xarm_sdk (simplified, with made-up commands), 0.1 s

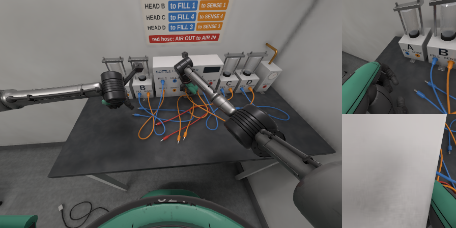R 649 -83 890, 29 34 -89, 6 -94 -34, 1, tips 17 35 105, 18 57 108, 7 46 62, -10 44 56, -22 42 51. L 459 192 979, 22 -15 -96, -57 -82 0, 14, tips 17 -27 107, 17 -67 108, 6 -44 74, -10 -40 66, -21 -39 59. Base. Head 0 47. Camera 107 0 1351, 63 0 -78, 0 -100 0
right.set_servo_cartesian([648.9, -83.3, 889.6, -159.0, -17.0, -3.0])
right.set_gripper_position(9)
right.move_thumb(16.8, 35.3, 105.4)
right.move_index(18.5, 57.0, 107.6)
right.move_middle(6.6, 45.7, 62.4)
right.move_ring(-10.3, 43.7, 55.8)
right.move_little(-22.0, 41.6, 50.5)
left.set_servo_cartesian([458.7, 192.3, 979.0, -179.9, -15.3, -34.9])
left.set_gripper_position(120)
left.move_thumb(16.8, -26.9, 106.6)
left.move_index(17.2, -67.1, 107.5)
left.move_middle(6.3, -43.7, 73.9)
left.move_ring(-10.0, -40.4, 65.9)
left.move_little(-21.0, -39.4, 59.3)
base.move(0.0, 0.0, 0.0)
head.move(0.1, 47.0)

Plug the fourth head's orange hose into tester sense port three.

right.set_servo_cartesian([645.0, -84.3, 889.2, -159.0, -17.0, -2.8])
right.set_gripper_position(0)
right.move_thumb(20.3, 56.0, 91.4)
right.move_index(23.9, 35.7, 92.4)
right.move_middle(6.6, 45.7, 62.5)
right.move_ring(-10.4, 43.8, 55.7)
right.move_little(-21.6, 41.5, 50.5)
left.set_servo_cartesian([459.7, 192.6, 978.4, -180.0, -15.2, -34.9])
left.set_gripper_position(123)
left.move_thumb(16.8, -26.2, 106.2)
left.move_index(17.3, -67.2, 107.2)
left.move_middle(6.3, -43.8, 73.6)
left.move_ring(-10.0, -40.4, 65.7)
left.move_little(-20.7, -39.4, 59.2)
base.move(0.4, 0.1, 0.0)
